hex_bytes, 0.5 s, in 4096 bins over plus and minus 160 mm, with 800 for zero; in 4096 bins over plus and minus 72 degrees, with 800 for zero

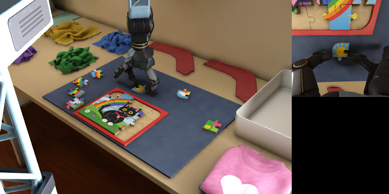R -49 736 1154, -2 100 2, -70 -2 72, 47, tips 0 -36 158, 30 125 157, 0 34 161, -30 124 157. Camera 1520, -2 56 83, 100 4 0

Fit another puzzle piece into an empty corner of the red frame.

8057FD82B800800800C178008437F98007E681A8007CD7FF8007E6812
